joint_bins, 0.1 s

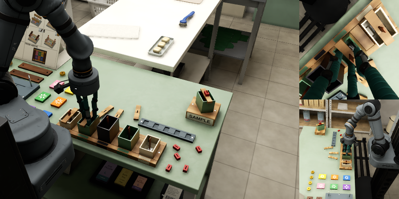R joints -69 102 21 135 -7 29 -42, 338 2 84, 0 0 -100, -3 100 0, 30. Torso joints 792. Base. Camera -326 -527 847, 71 31 -63, 42 -91 3

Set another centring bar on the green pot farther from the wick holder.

128 128 128 128 128 128 128 84 128 128 128 128
